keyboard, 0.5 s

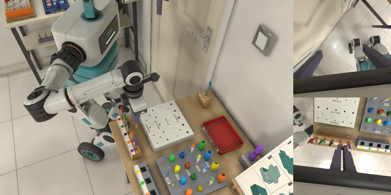R -42 798 526, 1 100 0, 38 -1 -93, 6. L 87 703 1181, 0 100 0, -32 0 -95, 128. Base. Camera 988, 0 78 62, 100 0 0

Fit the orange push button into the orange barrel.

R> a18 f19 s2 x6
